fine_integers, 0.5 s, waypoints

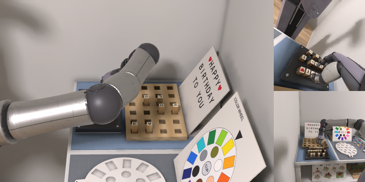R 474 -115 80, -2 2 -100, -51 86 2, 15, tips 13 20 104, 13 59 106, 5 38 61, -8 34 55. Base. Camera -194 -986 927, 53 60 -60, 77 -64 4
47381,-11522,7969,8231,-30181,-315,1511,1254,2034,10448,1282,5856,10550,506,3754,6086,-831,3382,5532,0,0,0

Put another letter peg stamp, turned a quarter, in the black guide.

50748,-21116,7901,-5246,-30971,-98,1531,1259,2014,10420,1249,5866,10495,507,3654,6186,-832,3363,5496,10,-3,6
